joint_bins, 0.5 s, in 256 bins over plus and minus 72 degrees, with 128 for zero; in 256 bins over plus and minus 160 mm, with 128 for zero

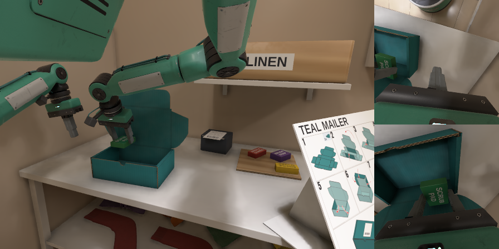R joints 64 12 -98 85 41 -79 100, 603 8 115, 39 -11 -92, 29 96 1, 54. L joints 24 8 -12 89 25 -106 1, 602 182 132, 3 -22 -98, 27 94 -20, 0. Torso joints 819. Base. Camera -162 -215 377, 97 -1 -26, -1 -100 2

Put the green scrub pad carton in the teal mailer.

127 126 127 125 127 130 127 122 128 128 128 128 128 128 128 4 128 128 128 128
